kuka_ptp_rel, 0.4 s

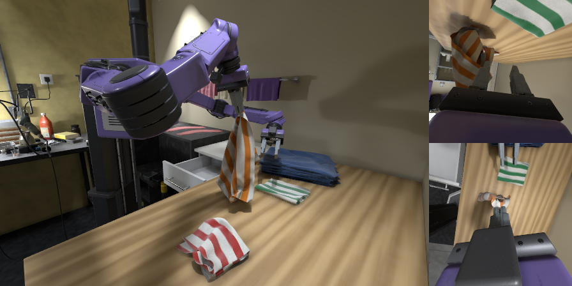R joints 78 46 126 126 -52 -116 37, 429 -83 1177, 24 33 -91, 96 -22 18, 3. L joints 62 37 111 75 -34 -84 -57, 555 69 982, -19 -80 -57, 97 -23 0, 44. Torso joints 828. Base. Camera 450 -720 1230, -15 95 -26, 99 16 1

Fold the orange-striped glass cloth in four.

R: PTP_REL {A1 0.55, A2 -0.68, A3 0.39, A4 -0.70, A5 1.59, A6 -1.72, A7 -12.28}
R: GRIP(4.4)
L: PTP_REL {A1 -2.25, A2 4.34, A3 1.14, A4 5.04, A5 1.78, A6 2.00, A7 -0.93}
